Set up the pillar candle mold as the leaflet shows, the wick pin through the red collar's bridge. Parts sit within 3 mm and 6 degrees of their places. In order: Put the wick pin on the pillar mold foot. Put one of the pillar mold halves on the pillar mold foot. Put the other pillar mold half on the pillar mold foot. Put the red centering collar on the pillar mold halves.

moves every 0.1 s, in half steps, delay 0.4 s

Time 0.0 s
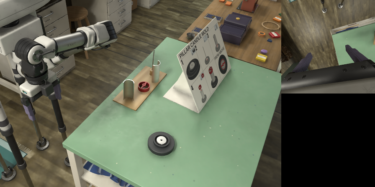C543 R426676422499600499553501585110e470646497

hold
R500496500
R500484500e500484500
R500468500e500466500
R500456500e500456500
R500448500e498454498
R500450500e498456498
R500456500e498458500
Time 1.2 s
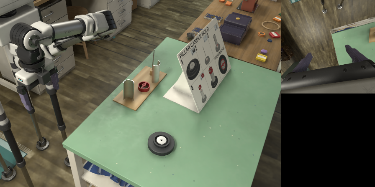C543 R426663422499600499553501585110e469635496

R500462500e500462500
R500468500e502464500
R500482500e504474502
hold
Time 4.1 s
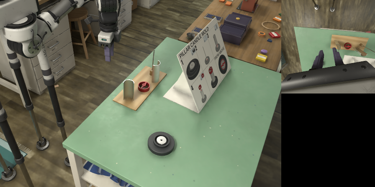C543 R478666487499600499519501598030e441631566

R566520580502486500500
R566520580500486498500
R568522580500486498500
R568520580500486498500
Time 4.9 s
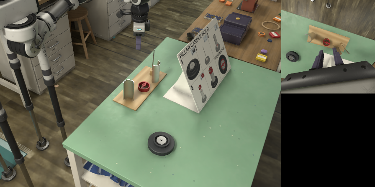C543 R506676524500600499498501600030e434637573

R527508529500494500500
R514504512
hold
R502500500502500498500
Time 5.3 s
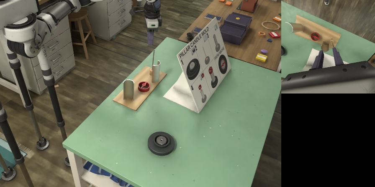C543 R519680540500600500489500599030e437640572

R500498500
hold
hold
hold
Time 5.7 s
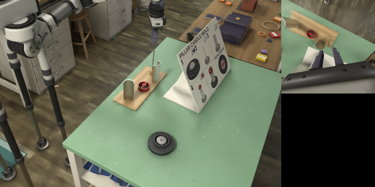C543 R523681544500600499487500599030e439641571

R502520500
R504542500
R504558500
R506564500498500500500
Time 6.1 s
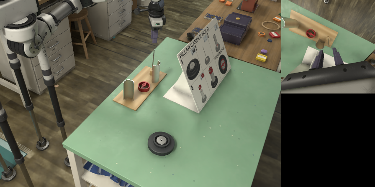C543 R523681544500600500487500599030e439640571

R504562500
R502554500
R500544500
R500534500
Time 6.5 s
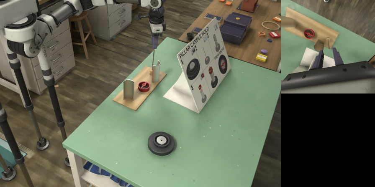C543 R524692544500600500487500599030e439646573

R500520500
hold
hold
hold
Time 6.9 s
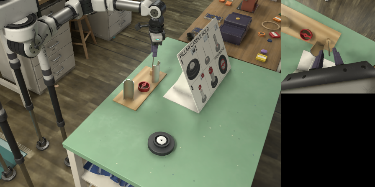C543 R524701544500600499487501599030e439650573

R500498500500500500470
hold
hold
hold
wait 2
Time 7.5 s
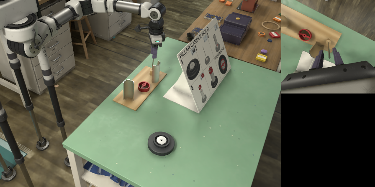C543 R524703544500600499487501599030e439652573

hold
hold
R500488500
R500466500
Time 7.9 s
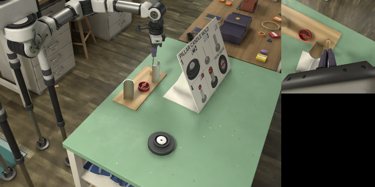C543 R524703544500600500486500599004e439651573

R500438498
R500414496
R500400484
R501396470
R503408448
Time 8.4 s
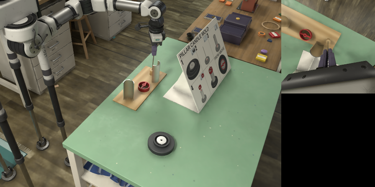C543 R524700544500600500487500599004e439650573

R504430424
R506458406
R507484394
R507506390
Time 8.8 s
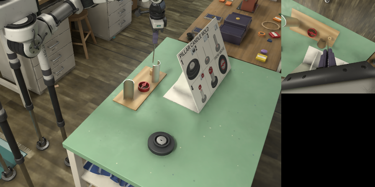C543 R524679541500600499486501599004e441640570

R507522390
R507528392500500500500
R507530392
R505530392
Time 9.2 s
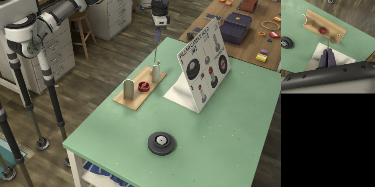C543 R525669522500600500486500599004e448633562

R505530392
R507530394500500498500
R507530394
R507530392
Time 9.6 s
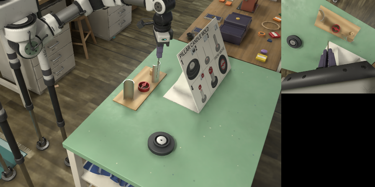C543 R527675495500600500486500599004e460635549

R507530392
R507530392
R505530392
R505528396
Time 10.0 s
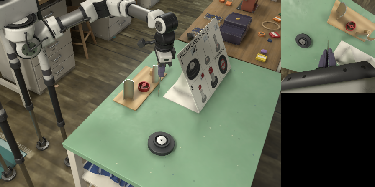C543 R528681474500600500486500599004e467637538

R506526404
R506522424
R505514446
R501508470
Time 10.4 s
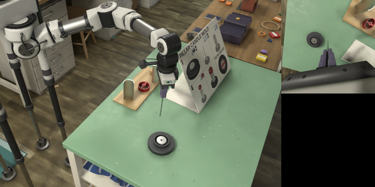C543 R530687451500600500486500599004e474639521

hold
R500500498
hold
hold
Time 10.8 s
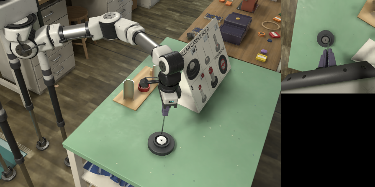C543 R531692434500600500486500599004e477642506

R500502500
R500506498
R500510498
R500512496
R500512496
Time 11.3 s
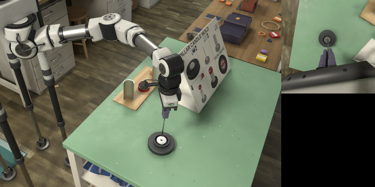C543 R531693432501600500486500599004e477642505

R500510496
R502510498
R502510500
R500512500
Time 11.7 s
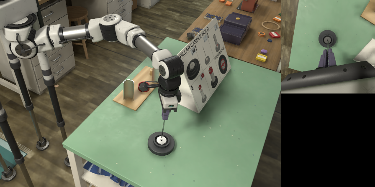C543 R531695432500600500486500599004e478643504

R500512500
R500512500
R500510500
R500512500500500498500
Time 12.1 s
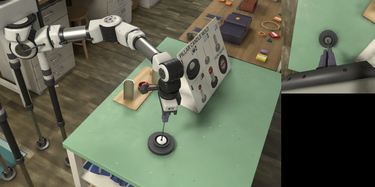C543 R531697431500600500486500599004e478644504

R500512500
R500512500
R500512500
R500512500
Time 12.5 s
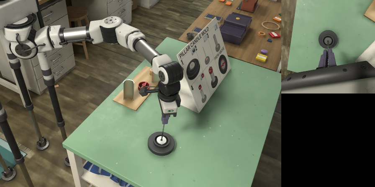C543 R531700431501600500486500599004e478646504

R502510500
R502510500
R500512500
hold
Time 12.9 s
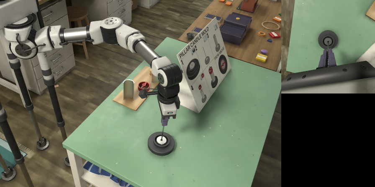C543 R531702431501600500486500599004e478647505

R502500500
hold
hold
hold
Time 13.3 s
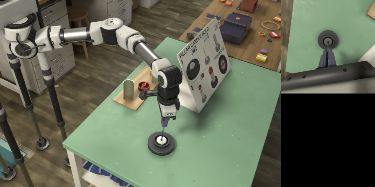C543 R531703431502600500486500599004e478648505

hold
hold
R500500500500500500522
hold
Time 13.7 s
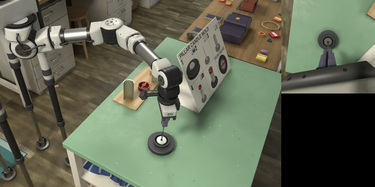C543 R531703431501600500486500599004e478648505

hold
hold
hold
hold
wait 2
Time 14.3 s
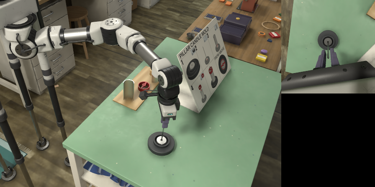C543 R531703431501600500486500599022e478648505

R500478500
R498454502
R492432512500502500500
R485428530
R469454559500504500500
R456492585500508502500
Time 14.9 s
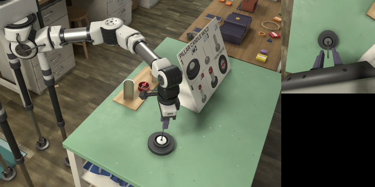C543 R531702431501600500486500599026e478647505

R450514599500508502500
R448518599500508502500
R448518597500508502500
R448518597500508502500
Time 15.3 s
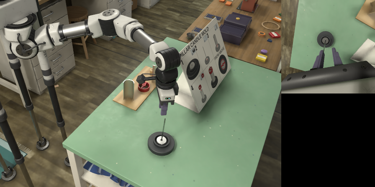C543 R527689438502600500488500599026e476640512

R448518599500508502500
R448518599500508502500
R448518599502508502500
R448518597502508502500
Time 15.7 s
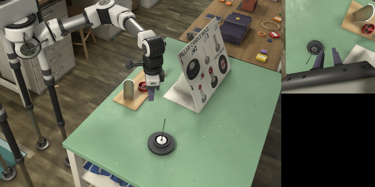C543 R517692459501600500495500600026e469641536

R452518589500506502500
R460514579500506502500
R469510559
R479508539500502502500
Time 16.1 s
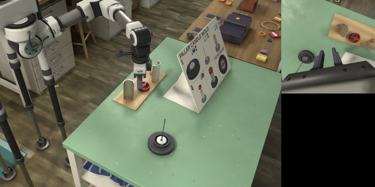C543 R505695480501600500500500600026e457643556

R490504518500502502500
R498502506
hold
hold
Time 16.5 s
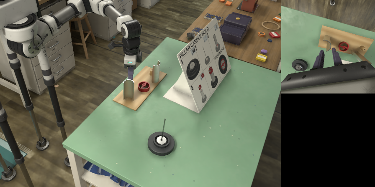C543 R497698497501600500505500600026e443645569

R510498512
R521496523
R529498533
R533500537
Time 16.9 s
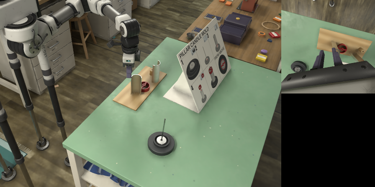C543 R495699499500600500506500600026e441646571

R529500531500502500500
R521500521
R510502510
hold
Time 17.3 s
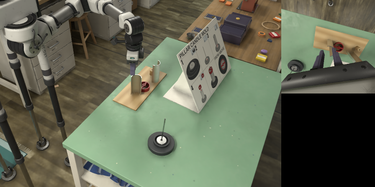C543 R500698505500600500505500600026e441646572

R500500500
hold
R500502500
R500518500
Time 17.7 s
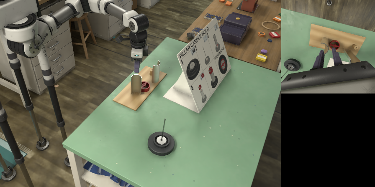C543 R504698509500600500506500600026e440647572

R500536500500498498500
R500544500
R500544500
R500540500
R498530500
R500516500
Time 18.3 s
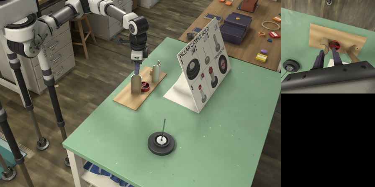C543 R504703509501600500506500600026e440650572

hold
R500500500
hold
R500500500500500500474
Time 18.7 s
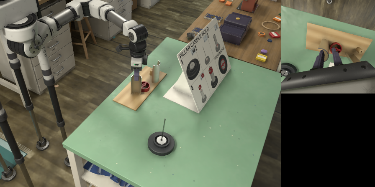C543 R504711509501600500506500600026e440653573

hold
hold
hold
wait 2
R500496500
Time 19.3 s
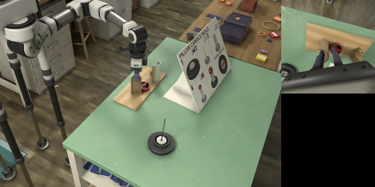C543 R504711509501600500506500600026e440653573

R500478500
R500456496
R505444478502492500500
R513442456502480500500
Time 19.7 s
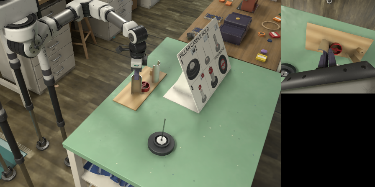C543 R504711509501600500506500600005e440653573

R518448434500472500500
R522458419500466500500
R524462413500462500500
R526462411500462500500
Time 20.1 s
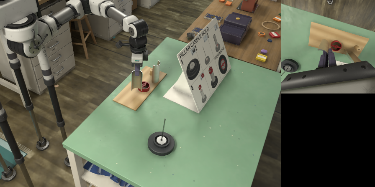C543 R505702506501600501501499600005e441649571

R524462411498462500500
R524462413498462498500
R524464413500462498500
R524462413500464500500
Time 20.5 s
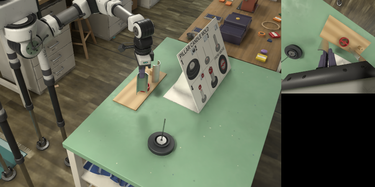C543 R510691486500600501472499596005e456640556

R524462413500464500500
R524462413500462498500
R524462411500462498500
R524462413498464498500
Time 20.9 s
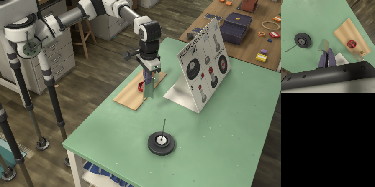C543 R515683467500600501446499584005e465634540

R524464417498464498500
R520468425500468498500
R515476444500476500500
R511484462500484500500
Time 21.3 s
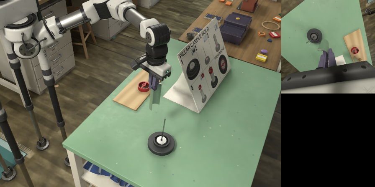C543 R520676450500600501427499568005e470630526

R506490482
R502496496500498498500
hold
R500500500
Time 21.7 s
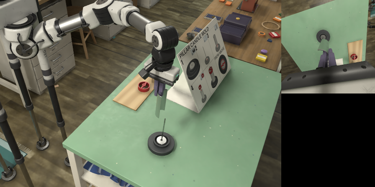C543 R524670436499600501414499551005e473627509

R500504500
R500520500498504500500
R502542502498508500500
R502566502500508500500
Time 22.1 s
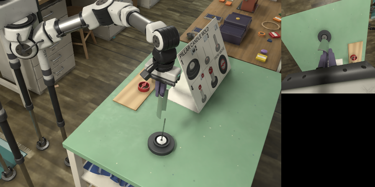C543 R524669435500600501413500549005e473627506

R502584500
R500592500
R500588502
R500572502
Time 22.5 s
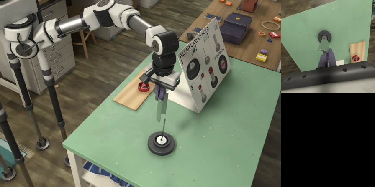C543 R525675435500600500415500552005e473629508

R500556500
R498542498
R498530500
R500516500
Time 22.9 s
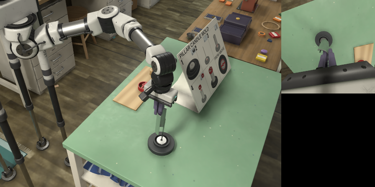C543 R525695435500600500415500553005e476638510

hold
hold
hold
R502502500
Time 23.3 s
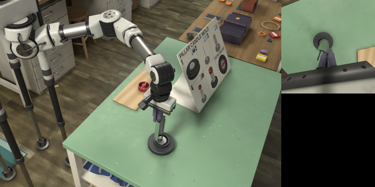C543 R524703435500600500415500553005e477642511

R502506500
R504510498
R504510498
R504510498
R504510498
R502510498
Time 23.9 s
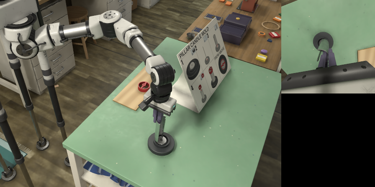C543 R525704435500600500415500553005e477643511

R500512500
R500512500
R500510500
R500508500
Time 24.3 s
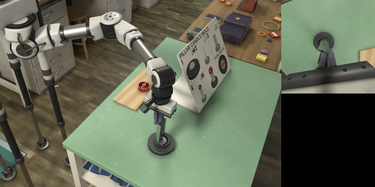C543 R526706434500600500415500553005e477644510

hold
hold
R500500500
hold
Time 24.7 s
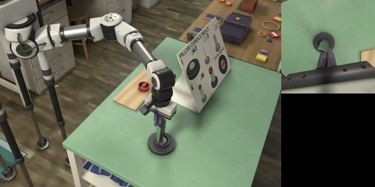C543 R526708434500600500415500553005e477645510

hold
hold
R500502500500500500510
R500502500500500500506
hold
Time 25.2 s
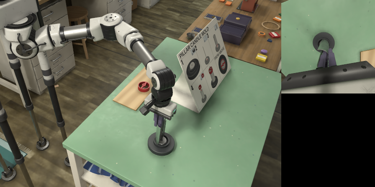C543 R526708434500600500415500553005e477645510

hold
hold
hold
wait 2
R500482500
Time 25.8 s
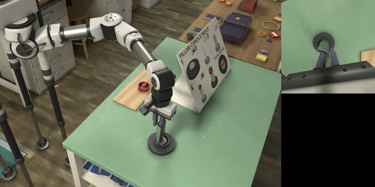C543 R526709434500600500415500553015e477645510

R502460500
R502434500
R500418504500500502515
R501412526500502502500
R501420550500506500500
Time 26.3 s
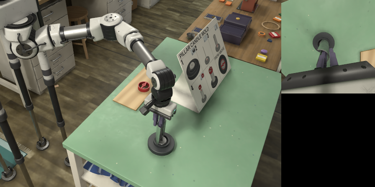C543 R526707434500600500415500553011e477645510

R502446576500510500500
R504472594500510500500
R505488604500512500500
R505490604500512502500
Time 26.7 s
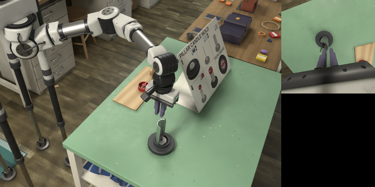C543 R526689438500600500416500554020e475635513

R505488604500512502500
R505490604502512500500
R505490604502512500500
R505490604500512502500
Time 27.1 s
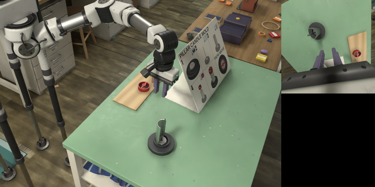C543 R527683455500600500420501560026e471633526

R505490604500512502500
R505490602500510500500
R503490602500510500500
R503492604500512500500
